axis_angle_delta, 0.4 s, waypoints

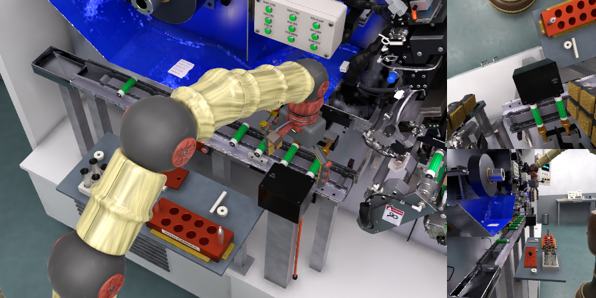R 650 63 321, 0 0 -100, 0 100 0, 132. Base. Camera -29 -457 1428, 42 47 -78, 73 -68 -2

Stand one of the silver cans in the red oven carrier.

position: -5.3 9.3 -2.9; rotation: -0.02 0.00 1.00 11.3; gripper: 9.2
base: 0.0 0.0 0.0
